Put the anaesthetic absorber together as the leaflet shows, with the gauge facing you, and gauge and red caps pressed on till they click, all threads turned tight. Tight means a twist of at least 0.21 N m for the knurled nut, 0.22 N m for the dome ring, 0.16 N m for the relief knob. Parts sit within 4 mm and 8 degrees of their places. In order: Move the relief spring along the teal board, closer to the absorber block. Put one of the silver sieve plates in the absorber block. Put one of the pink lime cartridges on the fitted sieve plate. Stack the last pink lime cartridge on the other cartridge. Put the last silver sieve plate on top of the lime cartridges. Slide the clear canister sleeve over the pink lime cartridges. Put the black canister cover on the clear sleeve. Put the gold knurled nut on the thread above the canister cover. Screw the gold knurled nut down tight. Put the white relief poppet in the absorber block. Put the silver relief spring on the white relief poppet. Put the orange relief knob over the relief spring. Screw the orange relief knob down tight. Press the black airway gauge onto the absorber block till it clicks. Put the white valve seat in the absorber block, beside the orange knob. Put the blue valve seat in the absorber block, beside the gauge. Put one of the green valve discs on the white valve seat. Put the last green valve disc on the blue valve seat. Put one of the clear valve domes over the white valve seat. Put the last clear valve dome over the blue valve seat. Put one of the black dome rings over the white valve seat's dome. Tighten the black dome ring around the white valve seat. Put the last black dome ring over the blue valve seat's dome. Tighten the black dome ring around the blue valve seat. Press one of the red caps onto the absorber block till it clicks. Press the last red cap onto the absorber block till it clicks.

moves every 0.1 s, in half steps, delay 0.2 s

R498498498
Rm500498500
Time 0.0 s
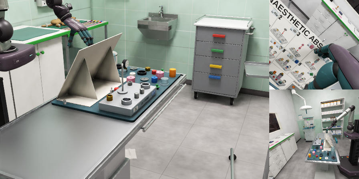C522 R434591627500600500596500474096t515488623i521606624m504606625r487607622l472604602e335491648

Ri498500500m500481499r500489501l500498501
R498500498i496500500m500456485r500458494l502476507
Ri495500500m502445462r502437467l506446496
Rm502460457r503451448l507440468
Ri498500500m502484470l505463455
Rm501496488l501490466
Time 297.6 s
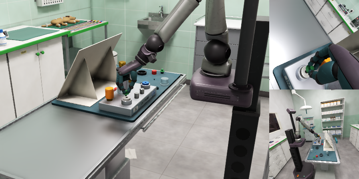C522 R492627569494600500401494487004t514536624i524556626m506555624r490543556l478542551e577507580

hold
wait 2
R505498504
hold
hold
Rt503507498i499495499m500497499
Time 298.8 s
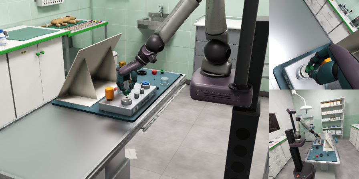C522 R492627569494600500401494487004t515536624i525556627m506554624r490543556l478542551e577507580

R504506502r500499502
R504514502
R504522502
R503524501
R503518501
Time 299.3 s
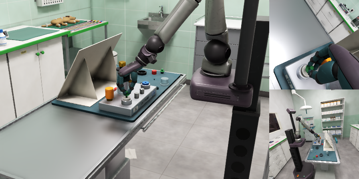C522 R493629569494600499401494487004t515536624i525556626m506554624r490542558l479541552e575508579

hold
hold
hold
Rt501506498m499498499
Rt501507498r500501499
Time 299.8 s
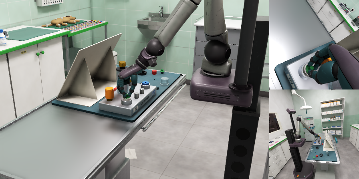C522 R493631569494600499401494487004t515536624i525556626m506554624r490542558l479541552e574509577

Rt501503499i499498499m500499499
R501500502500498500500t500499500i500499500m501500500r500499500
Rt500497500i500502500m501503500r500499501
Rt500496500i500505500m500505500
Rt500493500i501510500m500510501r500500502l500500502
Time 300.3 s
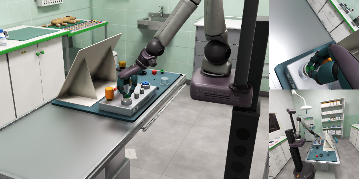C522 R493631569494600499401494486007t515534624i525557626m507555624r490541558l479541552e573509577

Rt500495500i499509499m500509501r500499504
Ri499504500m500505501r500499504l501497503
Ri499500500r500499505l501498503
R501496502l500499503
R503486501l500500502
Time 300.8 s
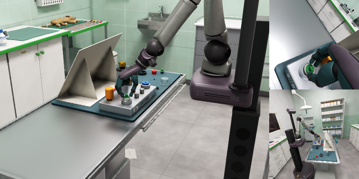C522 R493631569494600499401494486022t515529624i524566626m506565625r490540563l479539556e573509577

R504472502r500500501l500500502
R509462506500496500500r500500501
R514458510499492498500l500500501
R517456515499490498500l500500501
R518462517500490500500
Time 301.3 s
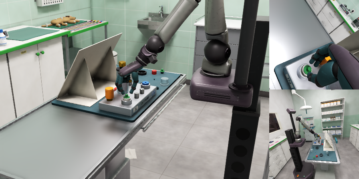C522 R493626569495600499401495484022t515529624i524565625m506565625r490540566l479539559e577506584

R517474518500492500500
R518486517500494500500
R518492519500494500500
R518494519500494500500
R518494519500494500500
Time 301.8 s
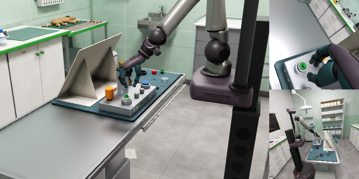C522 R497621573495600499402495478022t515529624i524565625m506565625r490540566l479539559e582504597

R518496519500494500500
R519496521500494500500
R519496521500494500500
R516494521500494500500
R517496522499494498500
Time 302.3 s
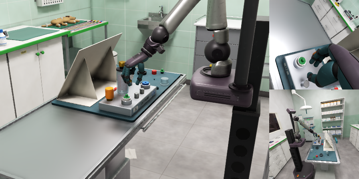C522 R500620577495600499404495474022t515529624i524565625m506565625r490540566l479539559e585504604

R520498527499492498500
R522500533499492498500
R524500537500492500500
R523500538500492500500
R525502538500490500500
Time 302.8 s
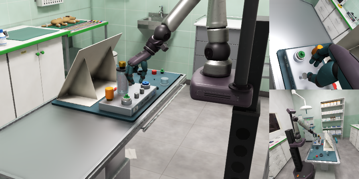C522 R504620582496600498405496469022t515529624i524565625m506565625r490540566l479539559e588505615

R526504543500490500500e527516566
R535508568500486500500e542530599
R546512592500482500500
R553516613500478500500
R555518622500478500500
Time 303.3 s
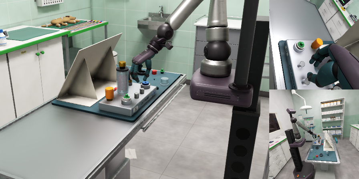C522 R510621594497600498408496461022t515529624i524565625m506565625r490540566l479539559e595510633

R551520624502478499500
R547522625502478499500
R545522626502478499500
R543522627501480497500
R541520627502480496500
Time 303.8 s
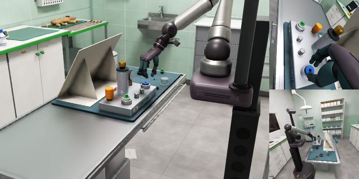C522 R521626623497600498417496445021t515529624i524565625m506565625r490540566l479539559e618534663

R539520628502480496500
R536520627503478498500
R535520628502480499500
R533518629501480497500e528574520
R533516629501480497500e515564519
